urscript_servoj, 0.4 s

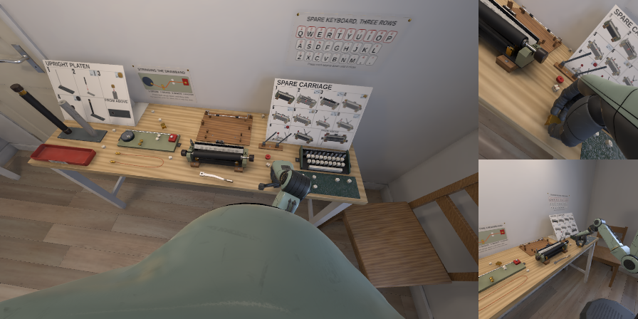R joints 24 -6 130 16 -91 -23, 476 -96 27, 0 -1 -100, 100 7 0, 16, tips 20 39 148, 31 73 149, 8 73 149, -13 49 73. Torso joints 571. Base. Camera 99 10 758, 54 8 -84, 15 -99 0
servoj([0.4183, -0.0984, 2.2675, 0.2815, -1.5827, -0.4018])
rq_move(220)
set_thumb([0.020, 0.039, 0.148])
set_index([0.031, 0.073, 0.149])
set_middle([0.008, 0.073, 0.149])
set_ring([-0.013, 0.049, 0.073])
set_torso([0.571])
set_base([0.000, 0.000, 0.0000])

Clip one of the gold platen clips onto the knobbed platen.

servoj([0.4019, -0.0716, 2.3060, 0.2736, -1.6414, -0.3710])
rq_move(254)
set_thumb([0.023, 0.067, 0.137])
set_index([0.029, 0.060, 0.145])
set_middle([0.007, 0.059, 0.143])
set_ring([-0.013, 0.050, 0.069])
set_base([0.000, 0.000, -0.0004])
